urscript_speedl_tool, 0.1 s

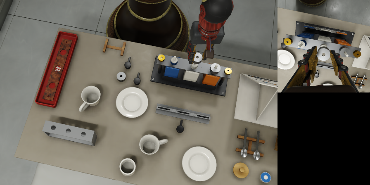R 208 1015 508, 0 100 0, 100 0 1, 34. Camera 1221, 0 94 34, 100 0 0

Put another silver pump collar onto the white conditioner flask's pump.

speedl(in_tool([-0.004, 0.001, 0.029, 0.00, 0.00, 0.00]), a=5)
rq_move(200)
